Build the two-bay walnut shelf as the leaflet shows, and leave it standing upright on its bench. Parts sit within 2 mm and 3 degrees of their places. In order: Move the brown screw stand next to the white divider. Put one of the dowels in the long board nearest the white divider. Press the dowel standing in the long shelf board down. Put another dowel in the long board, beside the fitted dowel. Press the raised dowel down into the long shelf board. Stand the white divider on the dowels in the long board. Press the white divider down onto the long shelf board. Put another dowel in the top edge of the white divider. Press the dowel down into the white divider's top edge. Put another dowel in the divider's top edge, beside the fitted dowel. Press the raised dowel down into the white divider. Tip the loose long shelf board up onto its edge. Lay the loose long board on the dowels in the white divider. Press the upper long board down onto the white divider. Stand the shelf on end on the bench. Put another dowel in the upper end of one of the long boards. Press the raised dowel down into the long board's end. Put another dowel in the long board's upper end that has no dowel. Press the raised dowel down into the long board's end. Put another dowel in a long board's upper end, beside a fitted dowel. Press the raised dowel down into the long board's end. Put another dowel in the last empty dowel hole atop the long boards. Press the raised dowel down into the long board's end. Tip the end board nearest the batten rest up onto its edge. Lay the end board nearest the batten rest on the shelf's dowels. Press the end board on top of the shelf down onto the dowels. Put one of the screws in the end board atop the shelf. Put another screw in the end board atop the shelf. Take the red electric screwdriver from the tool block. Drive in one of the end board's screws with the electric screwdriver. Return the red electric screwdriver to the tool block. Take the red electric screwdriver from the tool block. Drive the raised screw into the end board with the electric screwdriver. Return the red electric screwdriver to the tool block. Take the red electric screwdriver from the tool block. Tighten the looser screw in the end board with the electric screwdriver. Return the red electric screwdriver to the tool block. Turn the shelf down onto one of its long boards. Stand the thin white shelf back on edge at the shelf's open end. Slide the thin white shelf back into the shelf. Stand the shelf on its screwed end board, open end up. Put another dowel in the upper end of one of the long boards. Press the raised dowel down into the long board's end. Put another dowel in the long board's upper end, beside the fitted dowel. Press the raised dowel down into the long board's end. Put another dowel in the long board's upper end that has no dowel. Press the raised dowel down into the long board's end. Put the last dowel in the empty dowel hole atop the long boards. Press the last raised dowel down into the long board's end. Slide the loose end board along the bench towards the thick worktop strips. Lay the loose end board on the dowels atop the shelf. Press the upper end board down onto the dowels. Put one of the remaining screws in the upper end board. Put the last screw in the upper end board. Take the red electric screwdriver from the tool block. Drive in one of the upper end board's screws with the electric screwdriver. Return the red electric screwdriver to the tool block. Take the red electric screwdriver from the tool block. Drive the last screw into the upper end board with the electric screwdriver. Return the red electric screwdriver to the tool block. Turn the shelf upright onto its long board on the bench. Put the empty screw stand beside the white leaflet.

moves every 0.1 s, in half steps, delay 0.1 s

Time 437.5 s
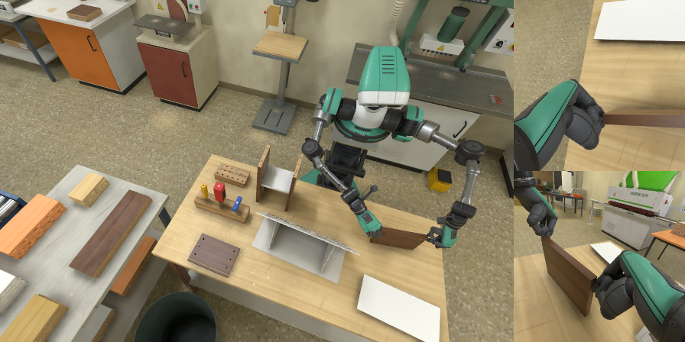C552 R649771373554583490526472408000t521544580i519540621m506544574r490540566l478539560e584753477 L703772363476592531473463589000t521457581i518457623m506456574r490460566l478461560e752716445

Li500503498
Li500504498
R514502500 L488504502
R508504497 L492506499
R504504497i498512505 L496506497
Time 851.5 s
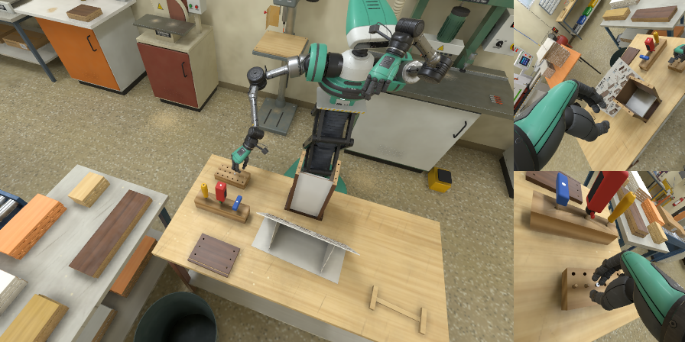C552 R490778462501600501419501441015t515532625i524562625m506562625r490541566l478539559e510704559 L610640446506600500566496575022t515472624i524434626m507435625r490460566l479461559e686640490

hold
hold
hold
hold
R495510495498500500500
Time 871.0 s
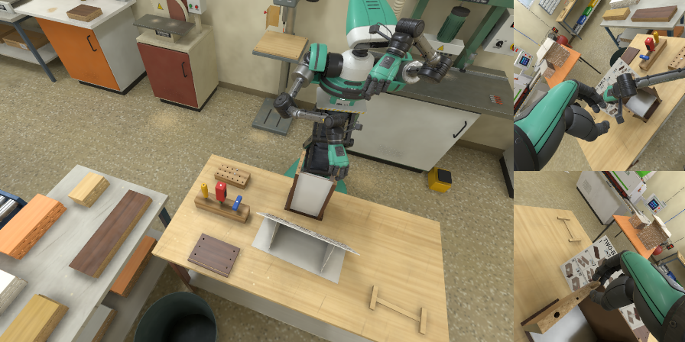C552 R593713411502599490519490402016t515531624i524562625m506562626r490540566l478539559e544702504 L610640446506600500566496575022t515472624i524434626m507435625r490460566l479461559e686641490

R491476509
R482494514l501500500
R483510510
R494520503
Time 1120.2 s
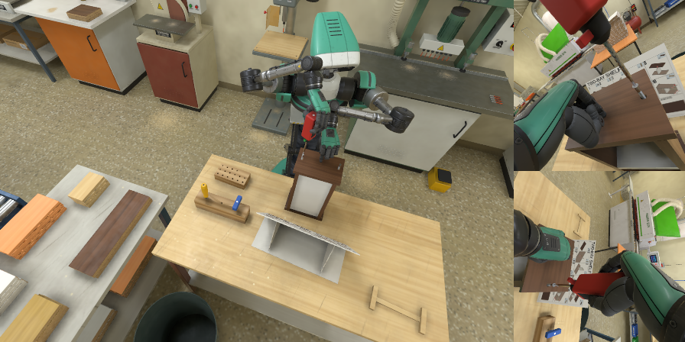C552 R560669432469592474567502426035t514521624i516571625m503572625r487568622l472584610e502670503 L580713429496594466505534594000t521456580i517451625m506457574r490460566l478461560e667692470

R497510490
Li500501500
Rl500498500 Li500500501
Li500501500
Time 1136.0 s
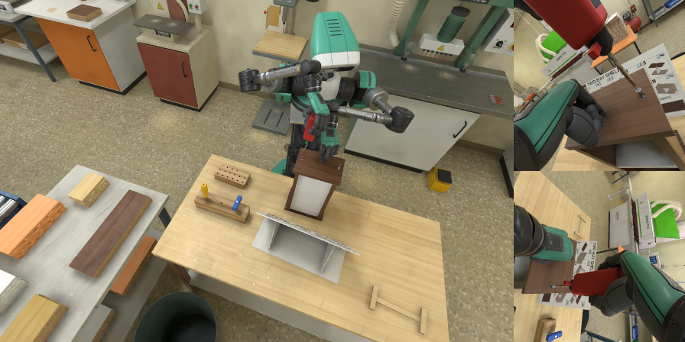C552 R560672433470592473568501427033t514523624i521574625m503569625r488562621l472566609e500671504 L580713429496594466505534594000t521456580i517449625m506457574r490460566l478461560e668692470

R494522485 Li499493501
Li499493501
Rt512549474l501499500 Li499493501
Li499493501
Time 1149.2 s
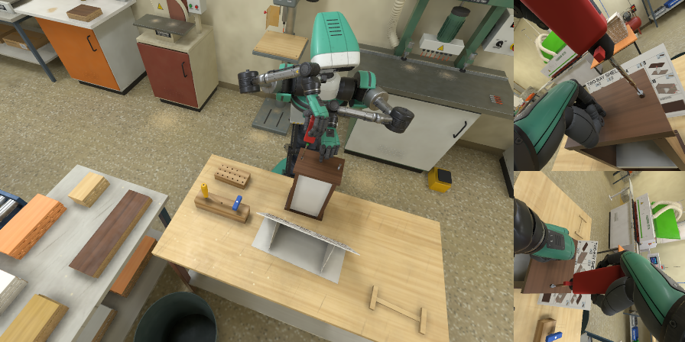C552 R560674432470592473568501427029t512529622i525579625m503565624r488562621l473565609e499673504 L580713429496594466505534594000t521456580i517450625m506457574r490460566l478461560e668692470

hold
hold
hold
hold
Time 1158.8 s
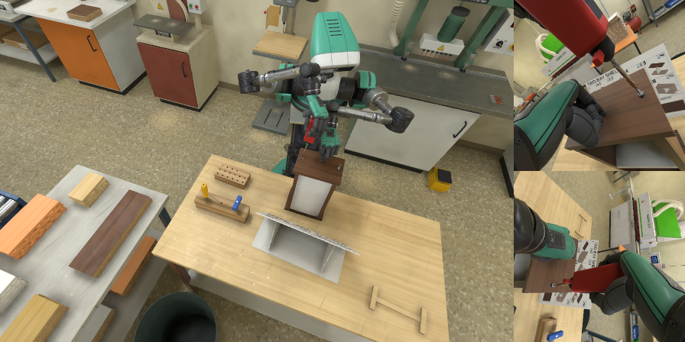C552 R560674432470592474568501426028t515529623i523580625m504564624r488562621l473565609e499672503 L580713429496594466505534594000t521456580i517449625m506457574r490460566l478461560e668692470

hold
Rt509542477m502494498
R498514486
hold
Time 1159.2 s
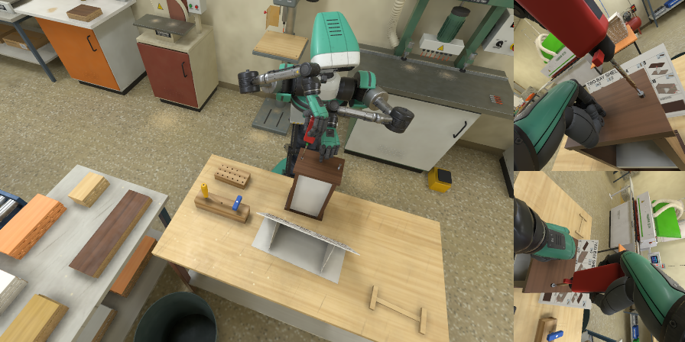C552 R560674432470592474568501426028t515529623i523580625m504564624r488562621l473565609e499673503 L580713429496594466505534594000t521456580i517449625m506457574r490460566l478461560e668692470

hold
Li499493501
R494512487
hold
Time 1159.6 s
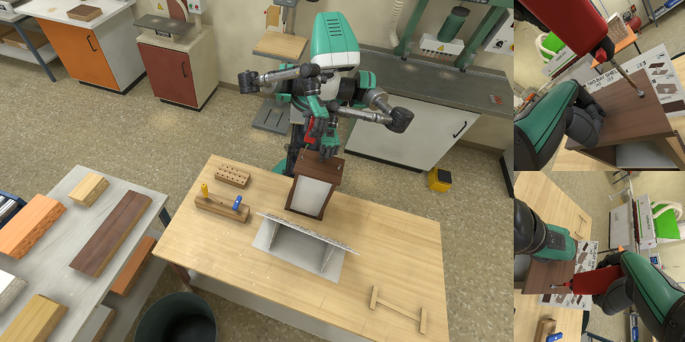C552 R560675432470592473568501427029t512529622i524580625m504566624r488562621l473565609e499673503 L580713429496594466505534594000t521456580i517450625m506457574r490460566l478461560e668692470

hold
hold
hold
Li499492501
hold
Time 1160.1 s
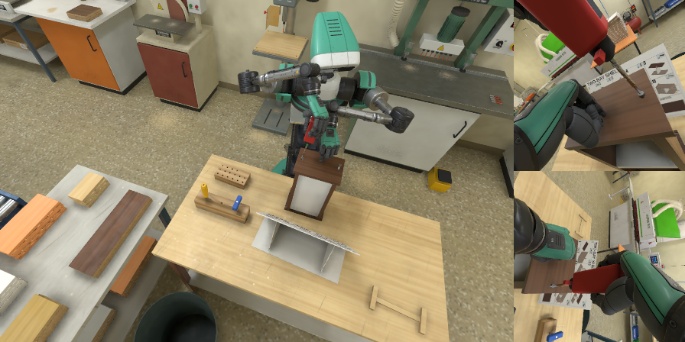C552 R560675432470592473568501426029t513529623i524580625m504565624r488562621l473565609e499673503 L580713429496594466505534594000t521456580i517449625m506457574r490460566l478461560e668692470

hold
R496514487
R496516487
R496518487
hold
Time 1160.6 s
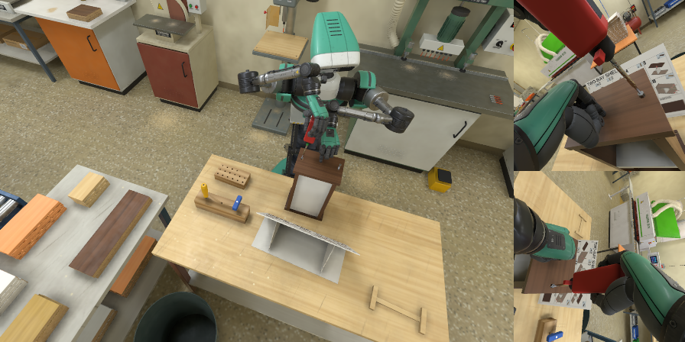C552 R560675432470592473568501427029t512529623i524580625m504565624r488562621l473565609e499673503 L580713429496594466506534594000t521456580i517449625m506457574r490460566l478461560e668692470

R494520485t513543477
R494522485
R494522487 Li499493501
R494524487 Li499493501
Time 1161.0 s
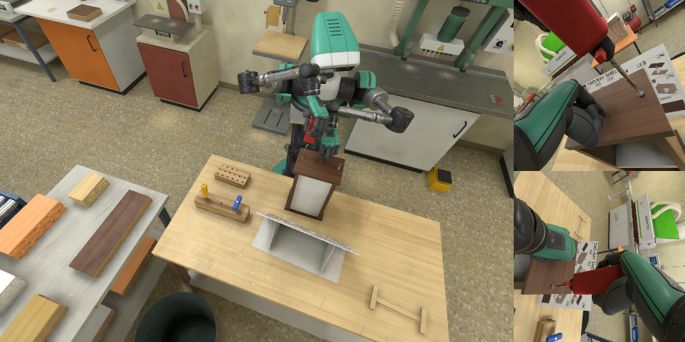C552 R560675432470591472568500427029t511529622i524579625m504566624r488562621l473565609e499673504 L580713429496594466506534594000t521456580i517449625m506457574r490460566l478461560e668692470

Rt510544476i496461489m500489496 Li499493501
Li499493501
L500542486i499493501
Li499493501
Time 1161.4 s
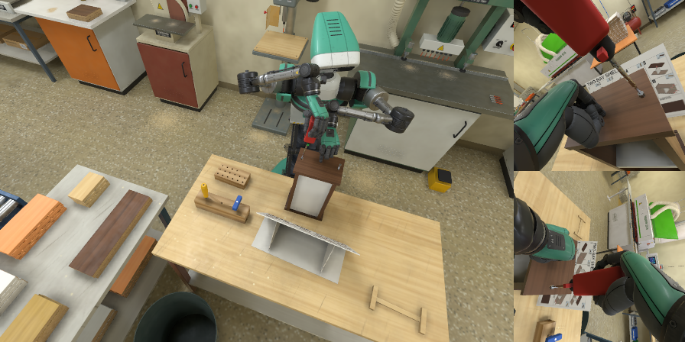C552 R560675432471591472568499427027t507530622i528577625m503566624r488562621l473565609e498673504 L580713429496594466506534594000t521456580i517449625m506457574r490460566l478461560e667692470

Li499493501
Rt515543476 Li499493501
hold
hold
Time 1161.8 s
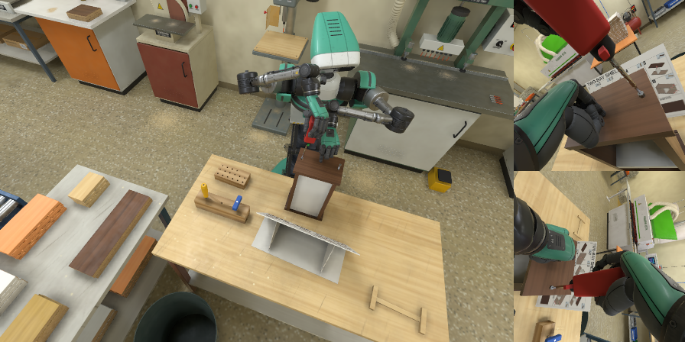C552 R560675432471591471569499427026t506530622i529577625m503566624r488562621l473565609e498674504 L580713429496594466506534594000t521456580i517449625m506457574r490460566l478461560e668692470

Rt518543476i491464488
hold
hold
hold
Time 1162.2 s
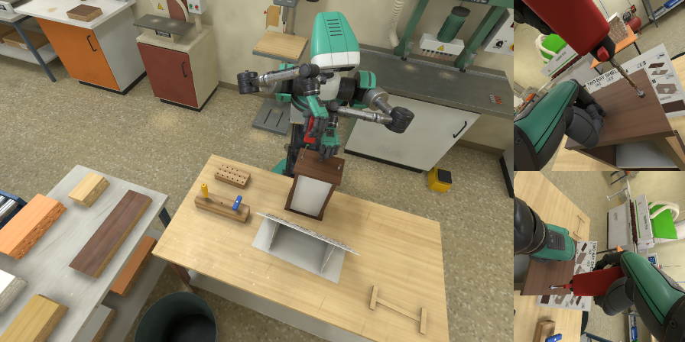C552 R560675432471591472568499427027t507530622i529577625m503565624r488562621l473565609e498673504 L580713429496594466506534594000t521456580i517449625m506457574r490460566l478461560e667692470

hold
R494524487t518544475i491462487
hold
Rt515543477i491464489
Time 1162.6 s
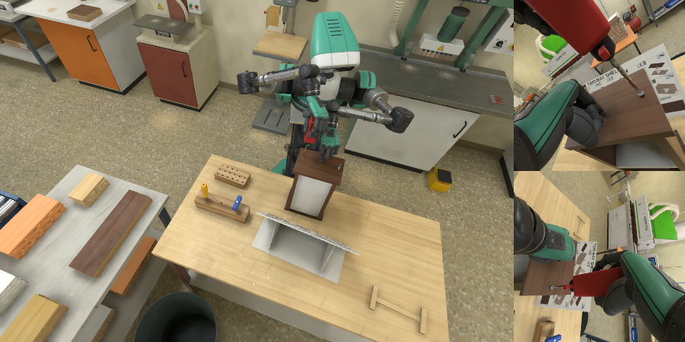C552 R560675432471591471569499427027t506530622i529577625m503566624r488562621l473565609e498674504 L580713429496594466505534594000t521456580i517449625m506457574r490460566l478461560e668692470

hold
hold
Li499494501
Li499494501
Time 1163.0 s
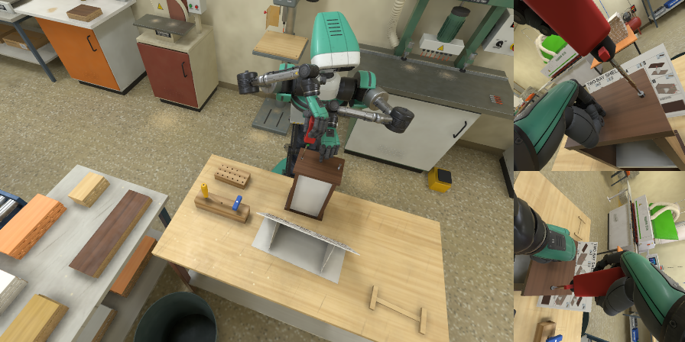C552 R560676432471592472568499427027t504530621i528577625m503566624r488562621l473565609e498674504 L580713429496594466506534594000t521456580i517449625m506457574r490460566l478461560e667692470

Li499494501
Li499494501
R491522489
hold
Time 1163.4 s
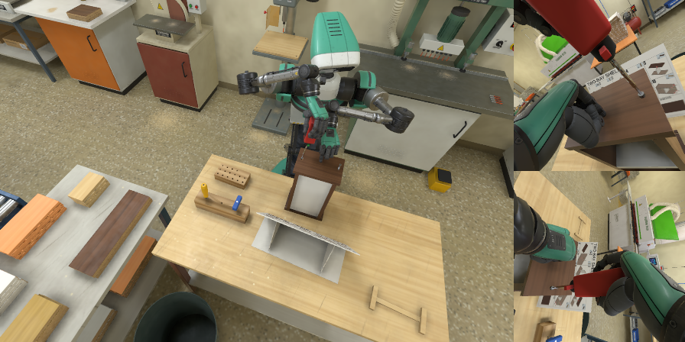C552 R560676432472592472569499428026t503531621i528577625m503566624r488562621l473565609e498674504 L580713429496594466505534594000t521456580i517450625m506457574r490460566l478461560e668692470

hold
hold
hold
Li499494501
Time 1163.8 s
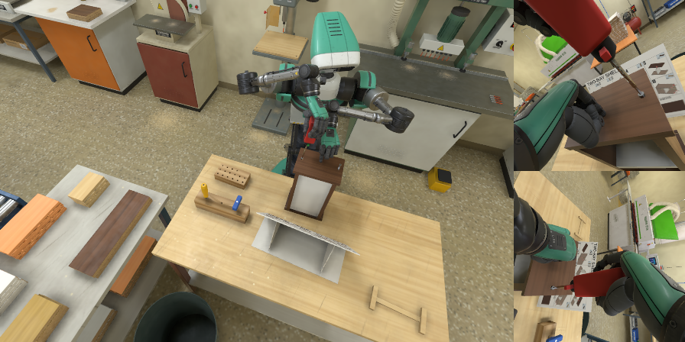C552 R560676432471592472569499427026t504531621i528577625m503566624r488562621l473565609e498674504 L580713429496594466506534594000t521456580i517449625m506457574r490460566l478461560e667692470

hold
hold
hold
Li499493501
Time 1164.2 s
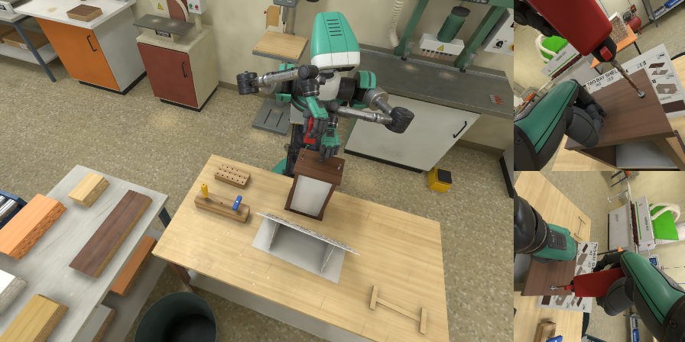C552 R560676432472592472569499428026t503531621i528577625m503566624r488562621l473565609e498674504 L580713429496594466505534594000t521456580i517450625m506457574r490460566l478461560e668692470

hold
hold
R492520487
hold
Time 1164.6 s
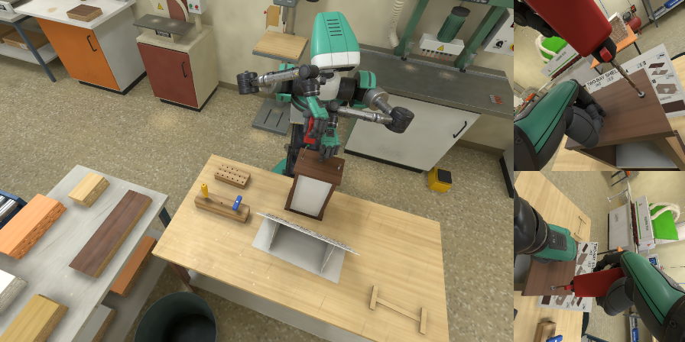C552 R560676432472592472569499428026t503531621i528577625m503566624r488562621l473565609e498674504 L580713429496594466506534594000t521456580i517449625m506457574r490460566l478461560e667692470

hold
R493520489
Li499493501
hold
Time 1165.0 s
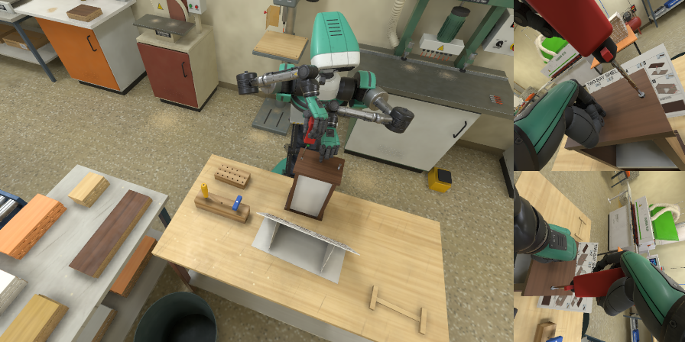C552 R560676432472592472569499427026t504531621i528577625m503566624r488562621l473565609e498674504 L580713429496594466505534594000t521456580i517449625m506457574r490460566l478461560e668692470

hold
Rt515542477m502489496
hold
hold
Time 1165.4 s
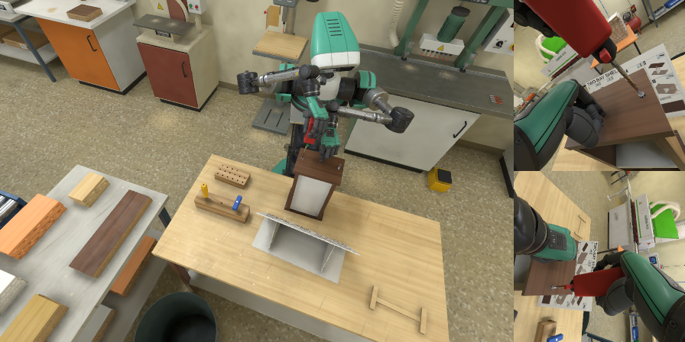C552 R560676432471592472568499427026t503531621i528577625m503566624r488562621l473565609e498674504 L580713429496594466506534594000t521456580i517449625m506457574r490460566l478461560e667692470

hold
hold
hold
Li499493501
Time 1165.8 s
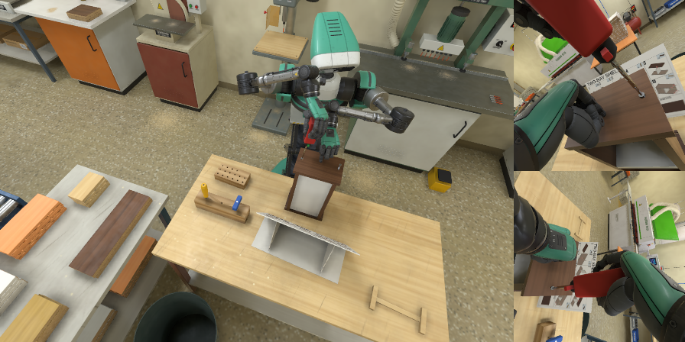C552 R560676432472592472569499428026t502531621i528577625m503567624r488562621l473565609e498674504 L580713429496594466505534594000t521456580i517450625m506457574r490460566l478461560e668692470

Li499493501
Li499493501
hold
hold
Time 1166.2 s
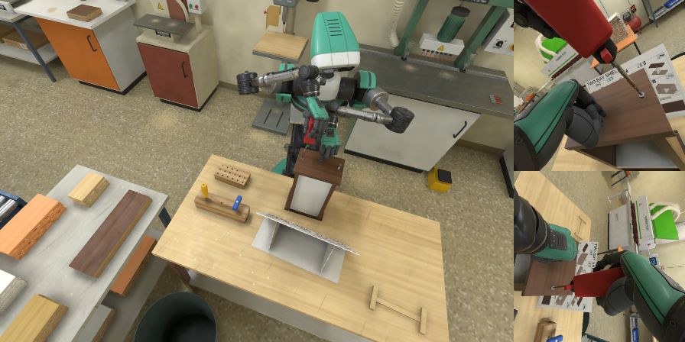C552 R560676432471592472569499427026t503531621i528577625m503567624r488562621l473565609e498674504 L580713429496594466506534594000t521456580i517449625m506457574r490460566l478461560e667692470

hold
Li499493501
Li499493501
Li499493501
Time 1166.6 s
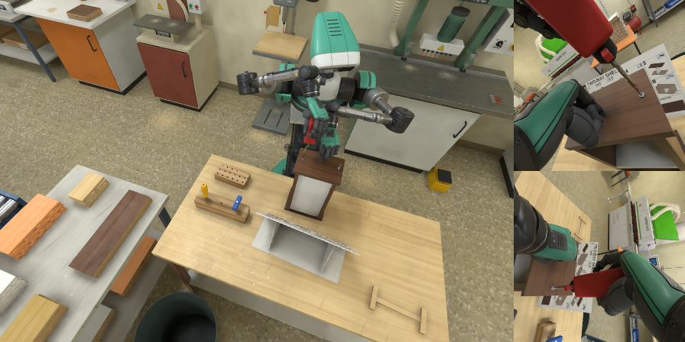C552 R560676432472592472569499428026t502531621i528577625m503567624r488562621l473565609e498674504 L580713429496594466505534594000t521456580i517450625m506457574r490460566l478461560e668692470

Li499493501
Li499493501
Li499493501
Li499493501
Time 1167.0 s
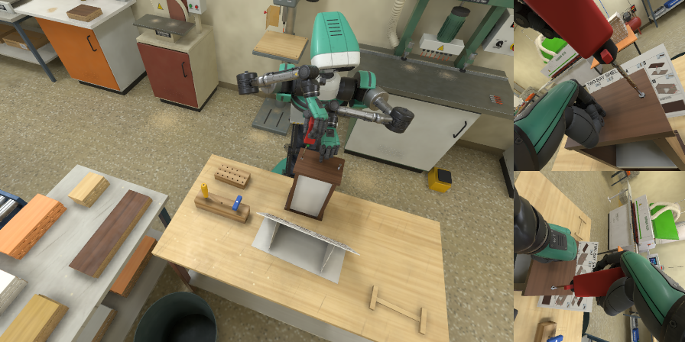C552 R560676432471592472568499427026t503531621i528577625m503567624r488562621l473565609e498674504 L580713429496594466506534594000t521456580i517449625m506457574r490460566l478461560e667692470

Li499493501
Li499493501
Li499493501
Li499493501
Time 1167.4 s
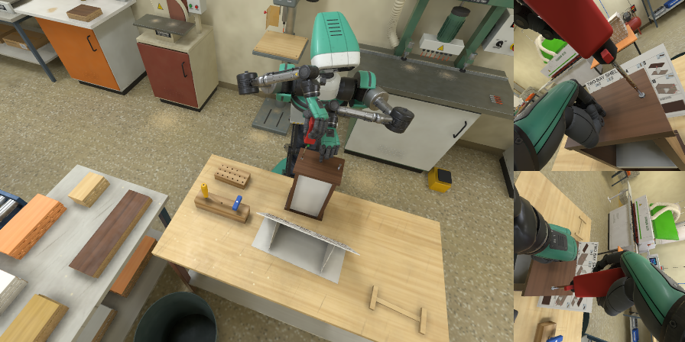C552 R560676432471592472568499427026t503531621i528577625m503567624r488562621l473565609e498674504 L580713429496594466506534594000t521456580i517449625m506457574r490460566l478461560e667692470

hold
hold
hold
R489516489t519541478 Li499493501
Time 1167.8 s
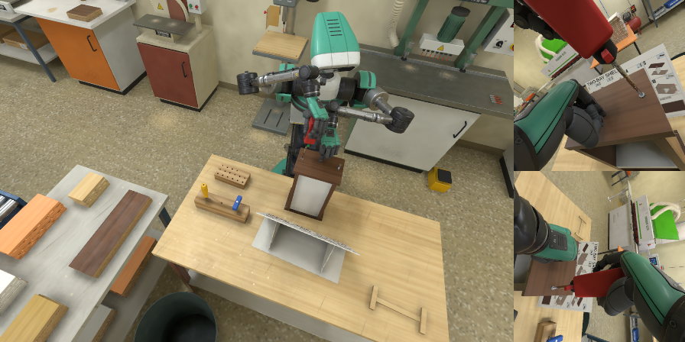C552 R560677432471592472569499427026t502532620i528577625m503567624r488562621l473565609e498674504 L580713429496594466506534594000t521456580i517450625m506457574r490460566l478461560e667692470

Li499493501
R491518491
hold
R491518489 Li499493501
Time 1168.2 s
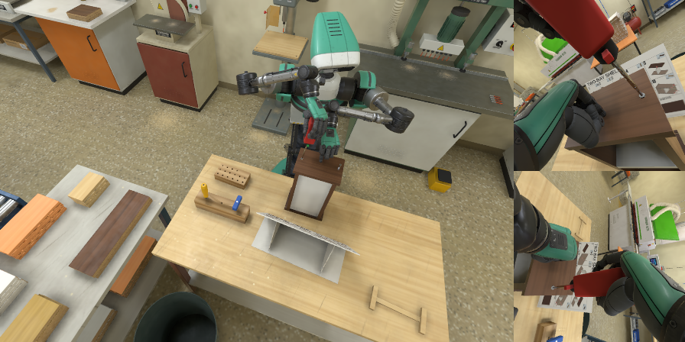C552 R560677432472592472569499427026t504531621i528578626m503566624r488562621l473565609e497674504 L580713429496594466506534594000t521456580i517449625m506457574r490460566l478461560e667692470

Li499493501
Li499493501
Li499493501
hold
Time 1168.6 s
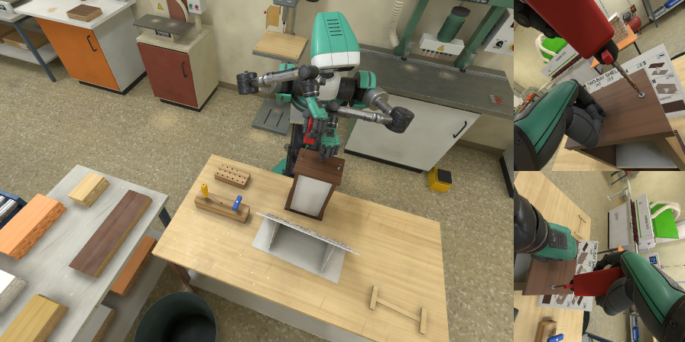C552 R560677432471592472568499427026t504531621i528578626m503566624r488562621l473565609e498674504 L580713429496594466506534594000t521456580i517449625m506457574r490460566l478461560e667692470

hold
hold
R491520489
hold
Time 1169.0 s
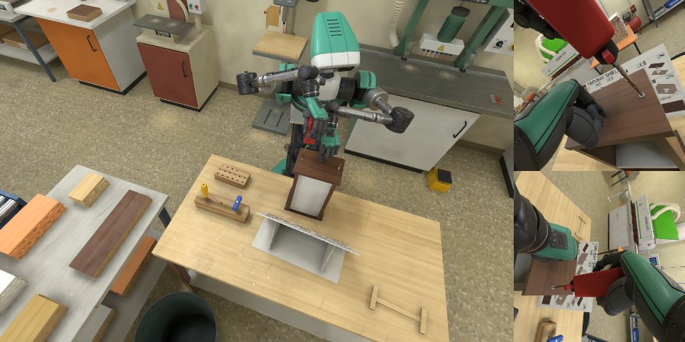C552 R560677432472592472569499428026t502531621i529577625m503567624r488562621l473565609e497675504 L580713429496594466506534594000t521456580i517449625m506457574r490460566l478461560e667692470

Li499493501
Li499493501
hold
hold
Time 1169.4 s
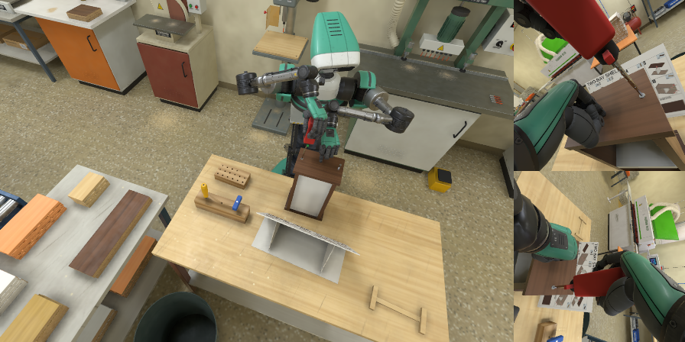C552 R560677432472592472569499427026t504531621i528578626m504566624r488562621l473565609e497675504 L580713429496594466506534594000t521456580i517449625m506457574r490460566l478461560e667692470

R492520487
hold
hold
hold
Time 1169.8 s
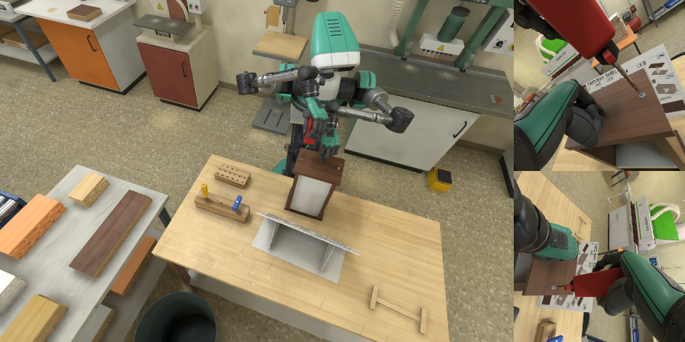C552 R560677432472592472569499428026t502532620i529577625m504567624r488562621l473565609e497675504 L580713429496594466506534594000t521456580i517449625m506457574r490460566l478461560e667692470

R491520489
Li499493501
hold
R494520487
